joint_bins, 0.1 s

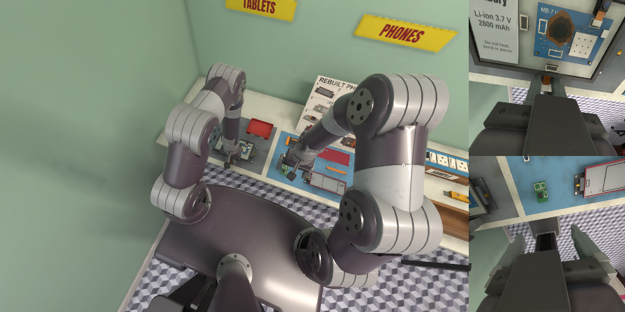R joints -19 21 28 118 0 13 19, 338 -91 165, 0 0 -100, 0 -100 0, 94. L joints -3 46 37 101 0 -4 2, 356 175 17, 1 0 -100, -1 -100 0, 22. Torso joints 817. Camera 1 23 849, 41 16 -90, 36 -93 0

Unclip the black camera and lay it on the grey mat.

128 128 128 128 128 128 128 255 128 124 127 131 128 129 128 77 128
